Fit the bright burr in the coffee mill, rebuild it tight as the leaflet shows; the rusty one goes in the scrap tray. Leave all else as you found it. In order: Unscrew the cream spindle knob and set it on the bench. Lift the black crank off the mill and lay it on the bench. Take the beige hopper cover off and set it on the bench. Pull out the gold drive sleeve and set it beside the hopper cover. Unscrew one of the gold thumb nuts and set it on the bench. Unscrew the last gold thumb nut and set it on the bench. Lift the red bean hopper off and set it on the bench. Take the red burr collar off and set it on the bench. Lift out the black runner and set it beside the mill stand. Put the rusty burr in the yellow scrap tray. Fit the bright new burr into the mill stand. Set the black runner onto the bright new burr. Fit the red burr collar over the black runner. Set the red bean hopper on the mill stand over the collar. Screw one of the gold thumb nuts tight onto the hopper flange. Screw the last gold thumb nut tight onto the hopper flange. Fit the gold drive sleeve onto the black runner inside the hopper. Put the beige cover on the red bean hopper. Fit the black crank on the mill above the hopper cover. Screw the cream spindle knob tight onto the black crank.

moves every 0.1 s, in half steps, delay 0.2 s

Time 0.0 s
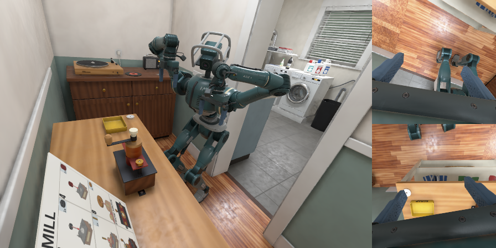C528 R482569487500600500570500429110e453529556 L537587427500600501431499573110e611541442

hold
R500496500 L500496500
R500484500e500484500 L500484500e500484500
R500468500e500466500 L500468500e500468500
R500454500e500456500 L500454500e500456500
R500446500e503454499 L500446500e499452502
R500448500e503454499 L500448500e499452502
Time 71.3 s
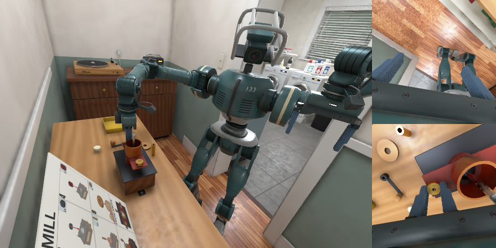C528 R456603391499600499546499411023e458548467 L596560355500600500418500557110e665513384

R503502502503426499500
R503502502503470499500
hold
hold
R500500500500500500500
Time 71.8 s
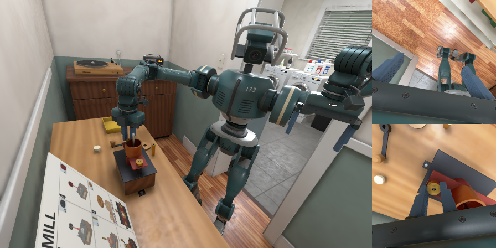C528 R456603391499600499595500469023e457549467 L596560355500600501418500557110e665513384

hold
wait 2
R502500501501552498511
R503502502500600500500
R503502502500620500500
R499500502500622500500
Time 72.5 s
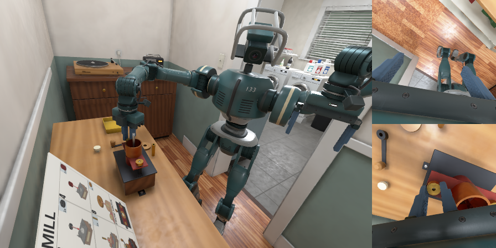C528 R456603391500600500585500448028e457550466 L596560355500600501418500557110e665513384

R497500501500624500500e502490501
R500500500499622502500
R501500498499622502500
R500500500499622502500
R500500500500622500500
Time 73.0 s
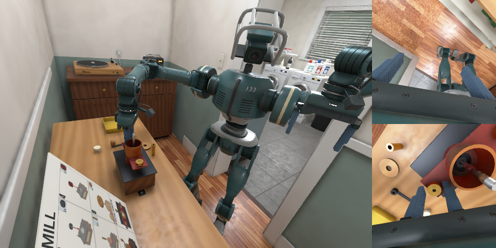C528 R456603391500600500491500400034e458548467 L596560355500600500418500557110e665513384

R500498500500622500500e503488499
R500500500499622502500
R500500500499622502500
R499500502499620502500
R498500499499622502500
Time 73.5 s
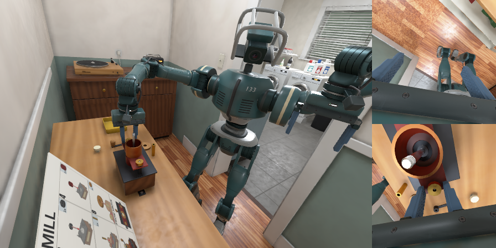C528 R456603391500600500407500464034e458546466 L597560355500600501418500557110e665513384

R500500500500622500500
R500500500500622500500e504486498
R500500500499622502500
R500498500501624503500
R502500501500622500500
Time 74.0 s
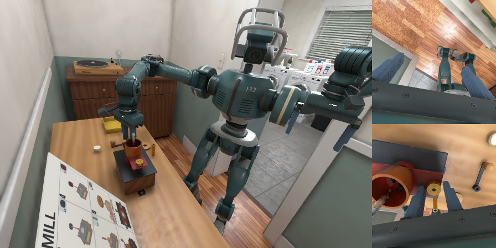C528 R456603391500600500426500567034e458544466 L596560355500600500418500557110e665513384

R500500500499622502500
R500500500499622502500
R501500498499624502500e506484494
R500500500500620500500
R500500500500604500480
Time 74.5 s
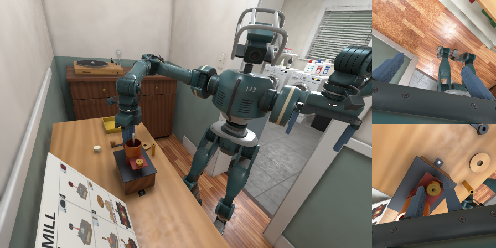C528 R456603391500600500528500596034e459542466 L596560355500600500418500557110e665513384

R500500500500522500500
R500500500500434500500
R500500500501388498500
R500500500501378498500
R500500500501376498500
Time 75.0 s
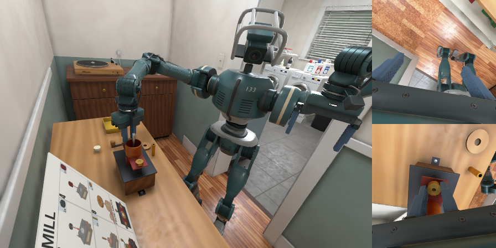C528 R456603391500600500547501588025e460541466 L596560355500600501418500557110e665513384

R500500500501378498500e499504502
R500500500501378498500
R500500500503378499500
R500500500501378498500
R500500500501378498500
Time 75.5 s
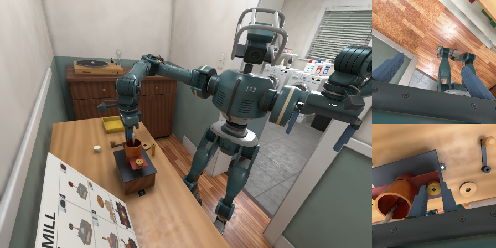C528 R456603391500600500441500581025e459543466 L596560355500600500418500557110e665513384

R500500500501378498500
R500500500501378498500
R500500500501378498500e500502500
R502500501501378498500
R503500499501376498500
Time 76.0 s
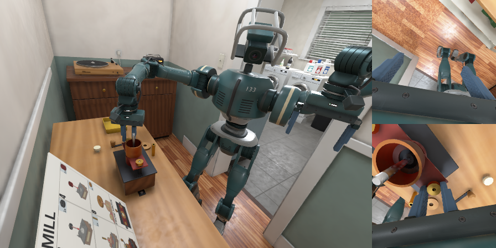C528 R456603391500600500401500484025e458546466 L596560355500600500418500557110e665513384

R503500499502376497500
R503500499502376497500
R502500501502378497500
R502498501502378497500e500502500
R502498501504378498500
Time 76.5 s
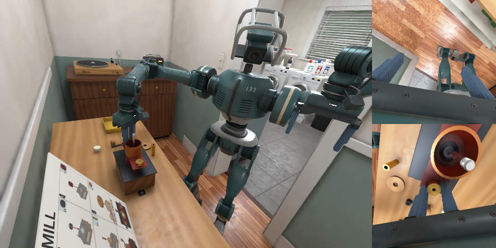C528 R456603391499600499471499404025e458548467 L596560355500600501418500557110e665513384

R502496501504378498500
R502494501503376499500
R502492501503378499500
R502494501501386498500
R502498501501428498500
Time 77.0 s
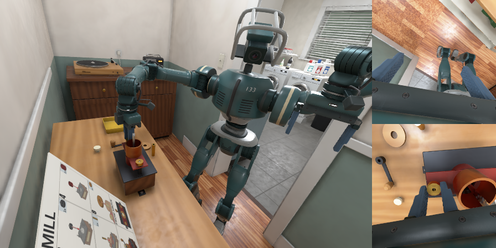C528 R456602391500600500573500432025e457549467 L596560355500600501418500557110e665513384

R502500501500472500500
hold
hold
R502482501e502488497
R502466501501506498500e505476496
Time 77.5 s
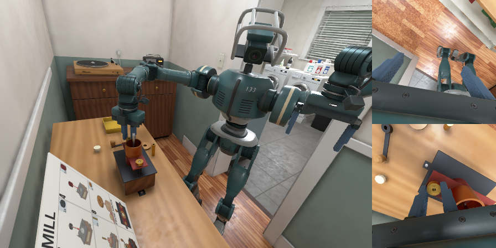C528 R456602391499600500595501469025e457550467 L596560355500600501418500557110e665513384

R498456506500526500500e502478504
R497460512500548500500e499482512
R494474516500562500500e497486515
R493488517500572500500
R494502520499588502500
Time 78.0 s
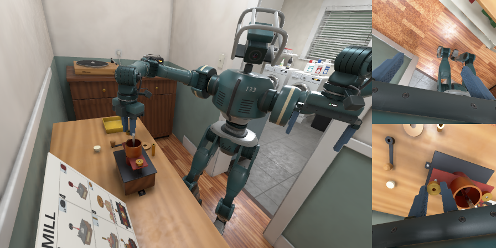C528 R456593393500600500585500448025e458546467 L596560355500600500418500557110e665513384

R492510523499600502500
R492518526500610500500
R491524528500612500500e492500526
R491532528500614500500
R492534526499614502500
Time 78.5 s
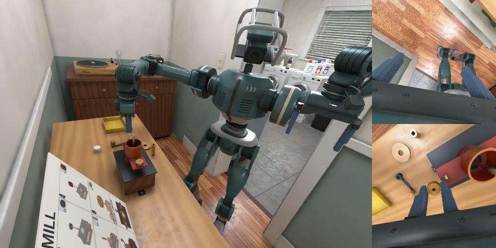C528 R454595399500600500515500401025e456545473 L596560355500600501418499557110e665513384

R491542528499614502500
R491546528500614500500
R491546528500612500500
R492546526501614503500e494510523
R492546526501614503500e496506521
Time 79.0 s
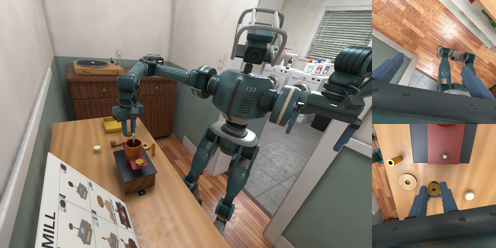C528 R452606406500600500423500436025e454548481 L596560355500600501418499557110e665514384

R491548528499614502500e495512526
R491552528499610502500e496514521
R492556526500606500500
R494566520500586500500
R494572516499560502500
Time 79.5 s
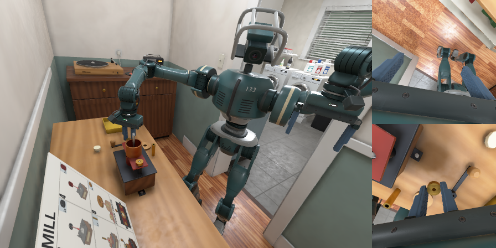C528 R449619413499600500405500532025e452551487 L596560355500600501418499557110e665513384

R497558508499532502500
R501536503
R500516500
hold
R500504500
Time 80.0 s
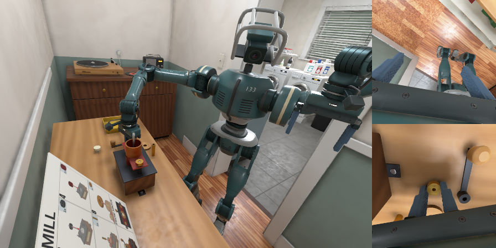C528 R449632415500600500424500565025e452557488 L596560355500600500418499557110e665513384

hold
R500500500
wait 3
R500500500500500500510
R500500500500500500509
hold
hold
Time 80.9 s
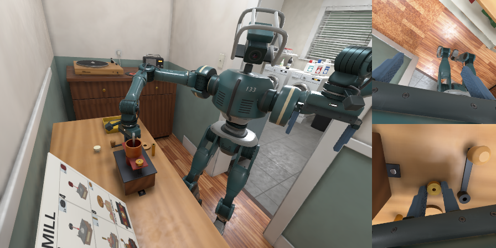C528 R449632415500600500424500565032e452557488 L596560355500600501418500557110e665513384

hold
R500490500
R501474498
R502444494500504500500
R504418491501510498500
R512400474500526500500
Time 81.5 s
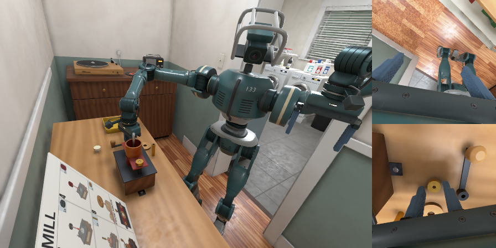C528 R449629415499600500424500565034e452556488 L596560355500600500418500557110e665513384

R522394457500546500500
R527388441500562500500e516448448
R530386433500572500500e523442433
R533386428502578501500
R534390427502578501500
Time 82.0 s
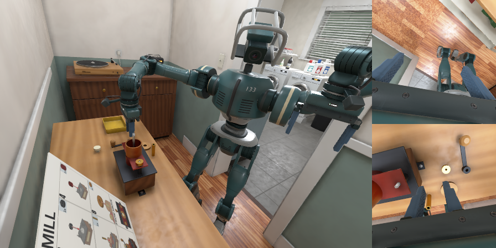C528 R453601405500600500453500588034e454546483 L596560355500600500418500557110e665513384

R539404420499586502500
R541424414499596502500
R543454406499604502500
R546484403499606502500
R543522406499602502500
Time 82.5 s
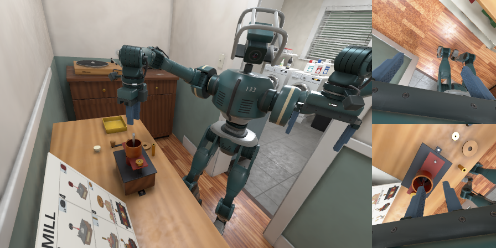C528 R463577384500600500531500595034e464533461 L596560355500600500418500557110e665513384

R539552416499594502500
R528578440499568502500
R514592464499540502500
R503578485497518501500
R499554497
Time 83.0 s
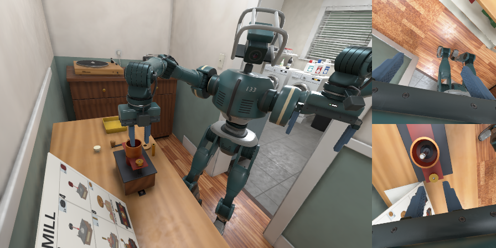C528 R474588364500600501589500546034e480537439 L597560355500600500418500557110e665513384

R499528502
hold
hold
hold
R500514500
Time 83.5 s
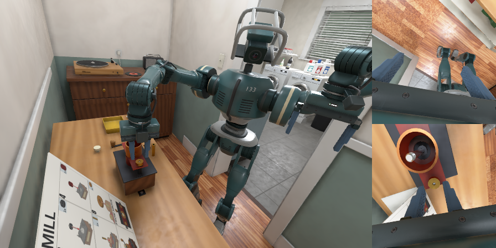C528 R474598363500600500591500542034e479543438 L596560355500600500418500557110e665513384

R500526500
R500532500
R500528500500500500480
R500518500
hold
hold
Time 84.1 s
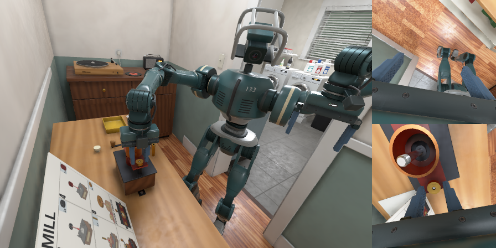C528 R474603363500600500591500542030e478545438 L596560355500600501418499557110e665513384

R500502500502492501500
R500502500503452499500
R500502500501410498500
R500502500501386498500
R500502500501382498500
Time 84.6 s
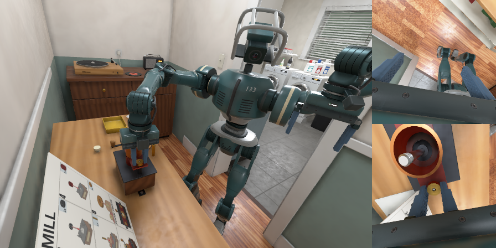C528 R474604363499600500584500554024e478546438 L597560355500600500418499557110e665513384

R500502500501382498500e499502497
R500502500503382499500
R500502500503384499500
R500502500503382499500
R500502500503382499500
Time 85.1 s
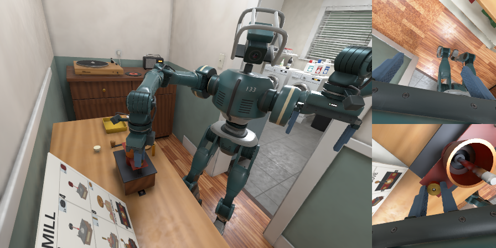C528 R474604363500600499496501600024e477547438 L597560355500600500418500557110e665513384

R500502500503382499500
R500502500503384499500
R500502500503382499500
R500502500503382499500
R500502500501384498500
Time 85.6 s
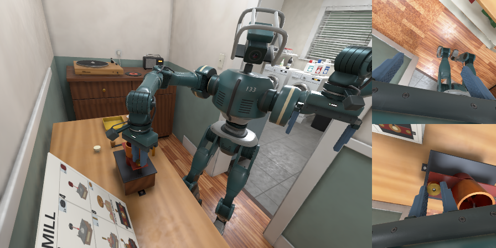C528 R474604363500600500410500544024e477549438 L597560355500600500418500557110e665513384

R500502500501382498500
R500502500501382498500
R500502500501382498500
R500502500502382497500
R500502500504384498500
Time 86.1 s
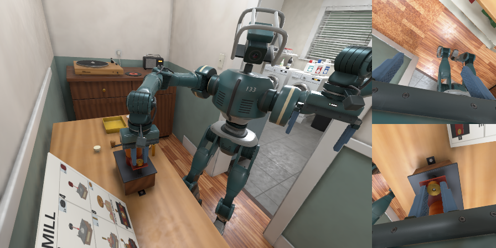C528 R473604363499600500418499443024e477550438 L597560355500600500418500557110e665513384

R502502501504384498500
R502502501501384498500
R502502501503380499500
R502502501503382499500
R502502501504384498500
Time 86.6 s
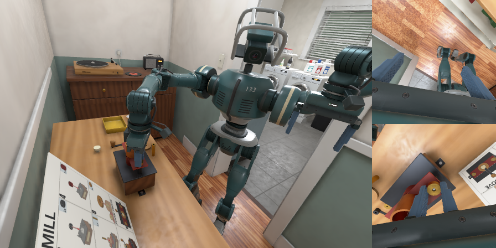C528 R473604363500600499510499401024e476551439 L596560355500600501418500557110e665513384

R502502501504384498500
R502502501503388499500
R502502501502430501500
R502502501502472501500
hold
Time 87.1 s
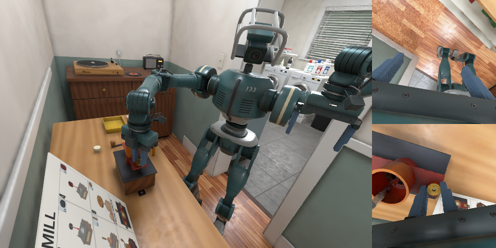C528 R473604363500600499591500459024e476552438 L596560355500600501418500557110e665513384

hold
R500500500500500500500
hold
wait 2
R502502501502550501510
R502502501502600501500
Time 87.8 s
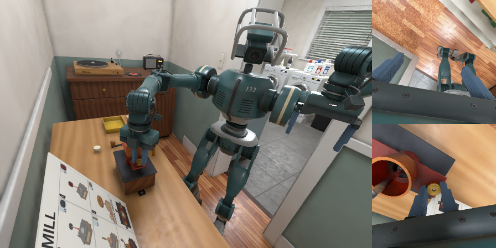C528 R473604363500600499596500471024e476552438 L596560355500600501418500557110e665513384

R500502500499622502500
R498500499499622502500
R500498500499622502500
R500498500499622502500
R500500500499622502500
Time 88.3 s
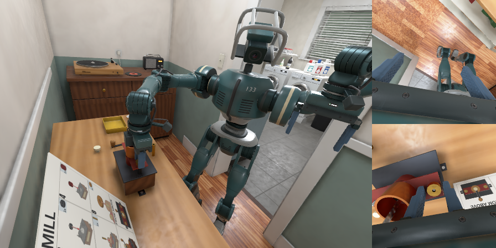C528 R473604363500600500536500407034e476552438 L596560355500600500418500557110e665513384

R500500500499624502500
R500500500499622502500
R500500500499622502500
R500500500499622502500
R500500500499622502500
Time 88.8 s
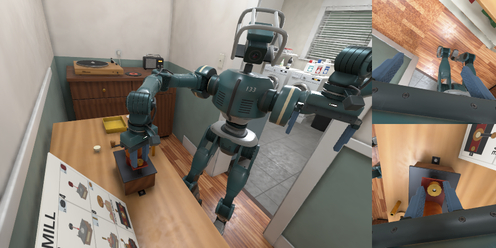C528 R474604363500600500433500425034e477552438 L596560355500600500418500557110e665513384

R500500500499622502500
R500500500499624502500e501492503
R500500500499622502500
R500500500499622502500
R500500500499622502500
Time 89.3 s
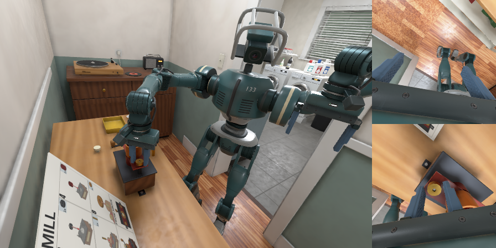C528 R474604363500600500404500527034e477551438 L596560355500600501418500557110e665513384

R500500500499624502500
R500500500499624502500
R500500500499622502500
R500500500499620502500
R499500502499622502500
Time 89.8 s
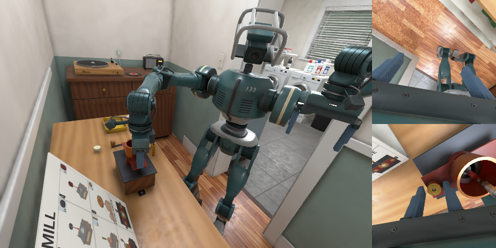C528 R474604363500600500482500598034e477550438 L596560355500600501418500557110e665513384

R500500500500622500500
R500500500500606500479e504490501
R500500500500522500500
R500500500500432500500
R500500500501388498500
